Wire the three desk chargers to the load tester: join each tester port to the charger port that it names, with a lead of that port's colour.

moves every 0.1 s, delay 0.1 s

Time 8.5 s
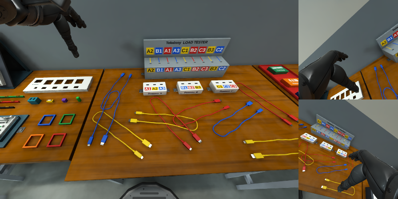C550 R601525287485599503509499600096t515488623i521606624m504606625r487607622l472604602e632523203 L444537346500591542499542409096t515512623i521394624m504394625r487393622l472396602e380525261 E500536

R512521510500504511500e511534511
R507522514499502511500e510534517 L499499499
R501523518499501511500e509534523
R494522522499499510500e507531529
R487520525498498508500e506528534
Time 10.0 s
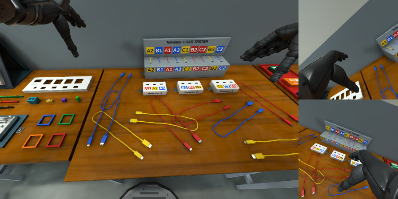C550 R577544317467594492499508600096t515488623i521606624m504606625r487607622l472604602e633544248 L444537345500591542499542409096t515512623i521394624m504394625r487393622l472396602e380525260 E500536

R470491511503499488500e483471523 Le500500500
R473490509503499488500e484472518
R478491507503500489500e485472513
R483491505503501490500e486473509
R487491503503501490500e487476507
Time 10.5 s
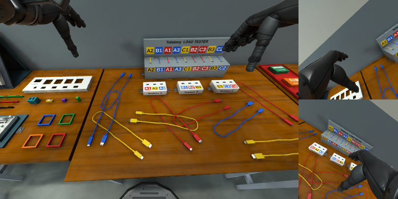C550 R564541323486599495498505600096t515488623i521606624m504606625r487607622l472604602e625531258 L444537345500591542500542409096t515512623i521394624m504394625r487393622l472396602e380525260 E500536

R490492502503501492500e489482506
R492494502503501493500e491485504
R495496501502501495500e495491502
R497496500e496493501
hold
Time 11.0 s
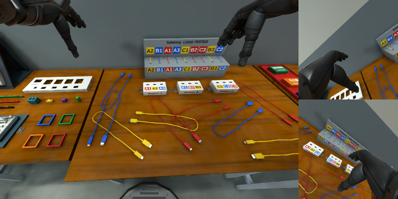C550 R559538325499600500500500600096t515488623i521606624m504606625r487607622l472604602e620522261 L444537345500591542500542409096t515512623i521394624m504394625r487393622l472396602e380525260 E500536

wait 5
R500499498
hold
R500498498
hold
hold
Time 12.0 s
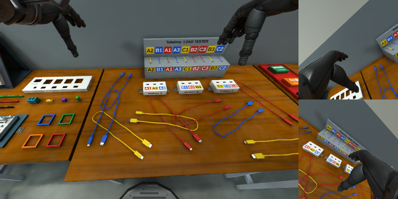C550 R559537325500600500500500600096t515488623i521606624m504606625r487607622l472604602e620521261 L444537345500591542500542409096t515512623i521394624m504394625r487393622l472396602e380525260 E500536

hold
hold
B500496500
B501488501
B501478501
B501470501
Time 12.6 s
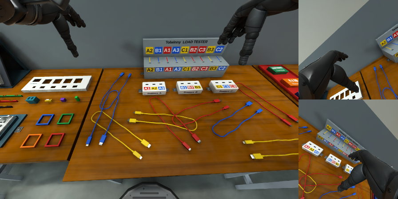C550 R559537325500600500500500600096t515488623i521606624m504606625r487607622l472604602e620521261 L444537345500591542500542409096t515512623i521394624m504394625r487393622l472396602e380525260 E500536

B502461501
B503454502
B503447503
B503442503
B503436503
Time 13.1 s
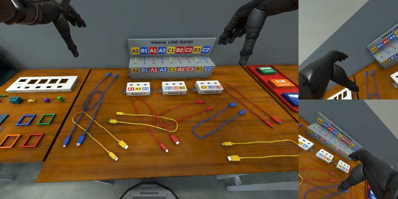C550 R559537325500600500500500600096t515488623i521606624m504606625r487607622l472604602e618521260 L444537345500591542500542409096t515512623i521394624m504394625r487393622l472396602e378525260 E500536

B503432503
B503429503
B504428503
B504428503
B504429503
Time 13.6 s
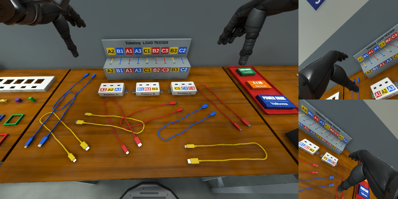C550 R559537325500600500500500600096t515488623i521606624m504606625r487607622l472604602e616521261 L444537345500591542499542409096t515512623i521394624m504394625r487393622l472396602e376525260 E500536

R499499499 B503429503
B503433503
B503436503
B503442503
B503447502
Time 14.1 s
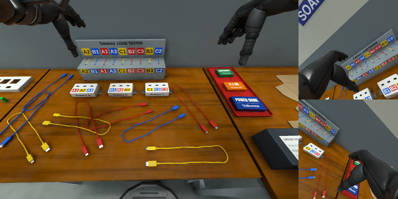C550 R559537325500600500500500600096t515488623i521606624m504606625r487607622l472604602e616521261 L444537345499591542499542409096t515512623i521394624m504394625r487393622l472396602e376525260 E500536

B503453502
B502461502
B501469502
B501478501
B501487500
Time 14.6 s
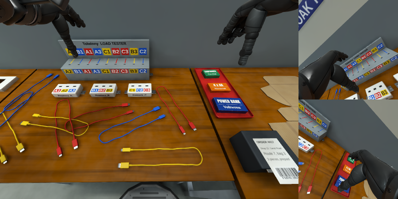C550 R559537325500600500500500600096t515488623i521606624m504606625r487607622l472604602e618521261 L444537345499591542499542409096t515512623i521394624m504394625r487393622l472396602e378525260 E500536

hold
hold
hold
hold
hold
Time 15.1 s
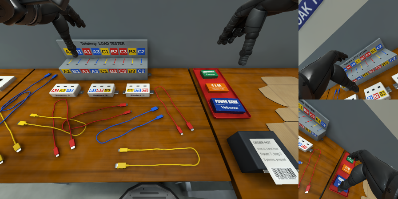C550 R559537325500600500500500600096t515488623i521606624m504606625r487607622l472604602e620521261 L444537345500591542500542409096t515512623i521394624m504394625r487393622l472396602e380525260 E500536

hold
hold
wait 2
Rm500497500
Ri498500500m500480498r500487501l500497502
Ri496500500m500453483r500460494l502476507
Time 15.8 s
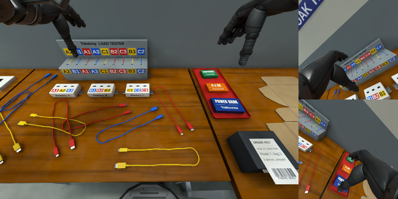C550 R559537325500600500500500600096t515488623i521606624m504604625r487606622l472604602e620521261 L444537345500591542499542409096t515512623i521394624m504394625r487393622l472396602e380525260 E500536

Ri495500500m502444459r502439468l506444494
Rm503460454r503449451l507439465
Ri498500500m502484467r502475453l504462454
Rr501495474l501490464
Rm500500496l500501488
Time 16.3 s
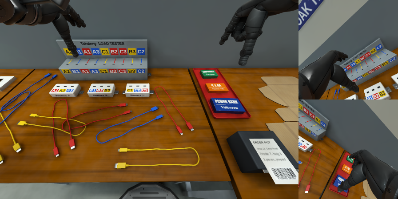C550 R559537325500600500501500600071t515488623i516604624m506543577r490540572l478538569e620521261 L444537345500591542499542409096t515512623i521394624m504394625r487393622l472396602e380525260 E500536

Rr500500497l501500498
Rl501500498 Lm500503500
Rl501500498 Li498500500m500520498r500513502l500503502
Li496500500m500547483r500540494l502524507
Rl500501499 Li495500500m502556459r502561468l506556494
Lm502540454r503551450l507561465
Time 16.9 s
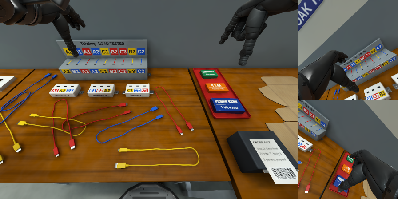C550 R559537325500600500500500600072t515488623i516605624m506544575r490540566l479538561e620521261 L444537345500591542500542409091t515512623i519394624m504417622r487410623l472402606e380525260 E500536

Li498500500m502516467r502525452l504538454
Lr501505474l502510464
Ll500499488
Rt500501500i500499500 Lt500499500i500501500r500500498l501499495
R497503498500499500500t500506502i500494502 L500500497497497498500t500494501i500507501
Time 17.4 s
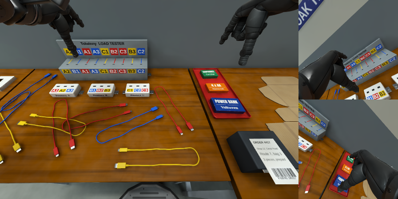C550 R559537325500600500500500600072t515488623i516605624m506544575r490540566l479539560e620521261 L444537345500591542500542409071t515512623i516395624m506457575r490460567l479462562e380525260 E500536

R492509497500498500500t500512501i500489501 L499502494493494496500t500488501i500511501
R486517495500496500500t500514500i500485498 L498503491490491493500t500485501i500514501l500500499
R482523494500495500500t500511498i500488496 L497504489488489492500t500487500i500514500
R479527493500493500500t500509493i500490489 L497505488487487491500t500488500i500513500
R477530492500493500500t500511487i500489485 L497505488486487491500t500486500i500513500
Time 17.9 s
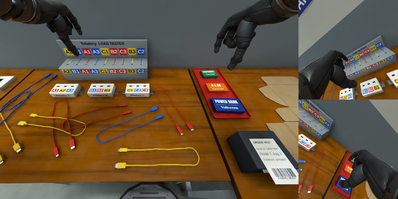C550 R555543324500600499496501600048t515503624i516589623m506544575r490540566l479539560e620523262 L444539342503595532512531406048t515497624i516411625m506457575r490460566l479461560e381524261 E500536

R476531492500493500500t501511485i501489487 L497505488486487491500t500486500i500512500
R475532491501493500500t501510488i501490493e497507508 L497505488485487491500t500489500i500512500
R475532492500492500500t501512494i501490498e497508509 L496506487485487491500t500491500i500511500
R475532491500492501500i501495500e495508510 L496506487485487491500t500492500i500504500
R475533492500492501500t501509500i501495500e493509512 L496507488486487491500t500492500i499504500
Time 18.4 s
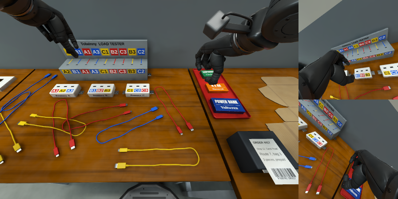C550 R543558320501600500484500599023t517519607i517572608m506544575r490540566l479539560e619527266 L442542336513599510535505407020t515479624i516430625m506457575r490460566l478461560e384522263 E500536

R475531492501493500500t500498500i500499500 L497506488486487491500t500497500i499503500
R476531492500493500500t499494500 L496507488486487491500t500501500i500501500e502499502
R477529492500493500500t500499500i500498500 L496506487485487491500t500495499i501506499m500499499r500499499l500500499e501499501
R478528493500493500500t500503500 L496506487485487491500t500499500i500501500r500499500l501500500e501499501
R479527493500494500500 L496507487485487491500t500493498i500507498m500500499r500500499l501500499
